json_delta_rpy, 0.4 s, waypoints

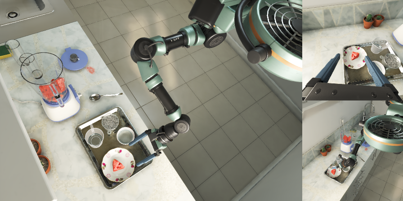R 517 217 189, 71 -7 -70, -21 -97 -11, 80. Camera 685 311 1033, -38 -28 -88, -82 55 18

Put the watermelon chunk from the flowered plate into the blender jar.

{"arm": {"position": {"x": 26.2, "y": -17.3, "z": -83.8}, "rotation": {"roll": 2.1, "pitch": -5.7, "yaw": -6.1}}}
